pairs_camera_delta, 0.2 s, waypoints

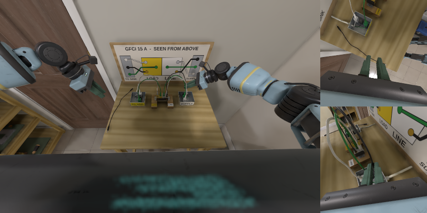R 168 -130 674, -75 24 62, 25 -77 59, 7. L -276 -62 506, 34 51 79, 22 77 -59, 18. Base. Head -1 52. Camera 556, 0 -61 -79

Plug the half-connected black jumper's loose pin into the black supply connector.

R: position x=+1 y=+9 z=+10 rotation rx=-0.5 ry=+0.4 rz=-0.3 grip=-7 | L: position x=+0 y=+0 z=+0 | base forward=+0 left=+0 turn_left=+0.0
